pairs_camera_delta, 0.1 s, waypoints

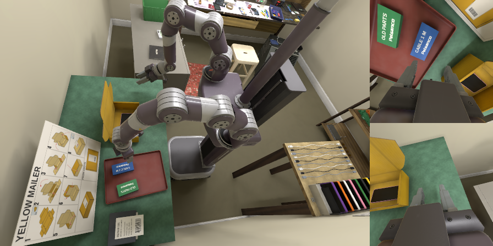R -280 -269 1028, -88 29 37, -10 -88 46, 40. L -293 156 841, -21 48 85, -55 -78 30, 70. Base. Camera 946, 21 -48 -85

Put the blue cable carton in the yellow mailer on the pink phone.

R: position x=+0 y=+0 z=+0 rotation rx=-0.2 ry=+0.4 rz=-0.1 | L: position x=-10 y=+29 z=-6 rotation rx=-2.3 ry=+4.0 rz=+7.1 | base forward=+0 left=+0 turn_left=+0.0
